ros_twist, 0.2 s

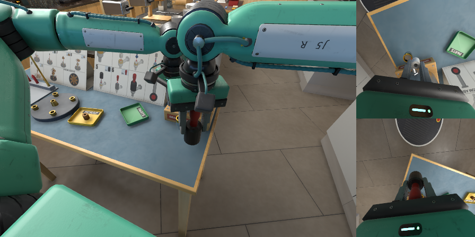R 392 111 226, 0 1 -100, -55 83 1, 40. L 528 226 159, 0 0 -100, 39 92 1, 22. Camera 131 35 508, 67 29 -69, 40 -92 0

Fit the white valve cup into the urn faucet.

right_twist: {linear: {x: 0.000, y: 0.000, z: 0.000}, angular: {x: 0.00, y: 0.00, z: 0.00}}
right_gripper: {position: 0.032}
left_twist: {linear: {x: -0.011, y: -0.098, z: -0.021}, angular: {x: 0.00, y: 0.00, z: 0.00}}
left_gripper: {position: 0.000}
